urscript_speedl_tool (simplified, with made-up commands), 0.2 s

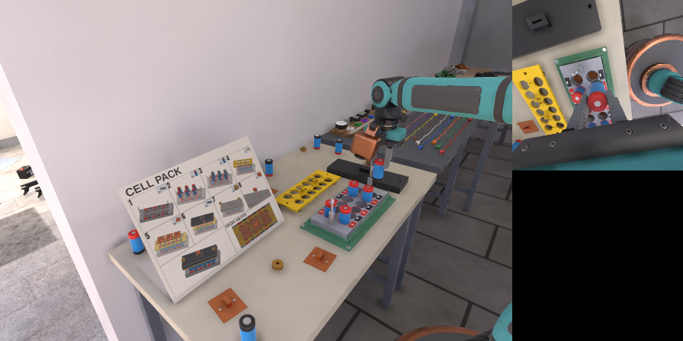R 372 440 855, 1 100 0, 73 0 -68, 31. Base. Camera 605, -2 46 89, 100 5 0

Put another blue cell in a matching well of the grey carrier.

speedl(in_tool([-0.220, -0.034, 0.042, 0.00, 0.00, 0.00]), a=5)
rq_move(255)
set_base([0.000, 0.000, 0.00])
